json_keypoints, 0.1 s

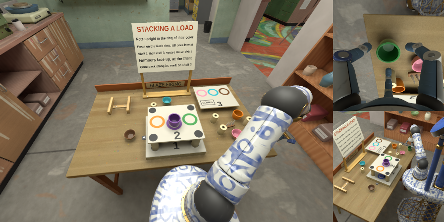R 342 -468 73, 1 -1 -100, 48 88 0, 85, tips 0 -51 147, 44 25 147, -43 25 147. Base. Head -6 49. Camera 18 143 738, 66 -7 -75, -10 -99 0
{"arm": {"points": [341.6, -467.0, 192.7, 317.3, -513.8, 72.9, 367.3, -421.6, 72.6], "thumb": [0.0, -50.6, 146.6], "index": [43.7, 25.4, 146.7], "middle": [-43.4, 25.2, 146.9]}, "base": [0.0, 0.0, 0.000], "head": [-0.100, 0.849]}

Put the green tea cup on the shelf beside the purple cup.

{"arm": {"points": [342.6, -467.0, 174.5, 318.2, -514.3, 54.7, 368.5, -421.5, 54.3], "thumb": [0.0, -50.8, 146.6], "index": [43.9, 25.9, 146.7], "middle": [-44.6, 25.6, 146.9]}}
